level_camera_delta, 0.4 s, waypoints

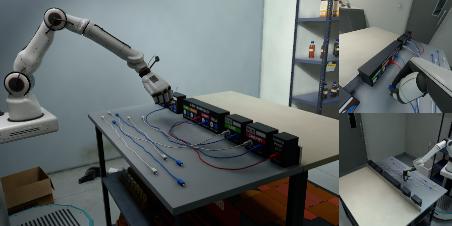R -22 400 1528, 26 92 29, 57 10 -82, 0, tips 22 51 176, 23 80 178, 9 64 90, -14 61 80, -31 59 72. Base. Camera 492, -1 28 96, 100 4 0

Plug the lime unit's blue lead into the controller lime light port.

R545532483494525497500t502513496i502488496m500500500r500500499l501500500 B500500500
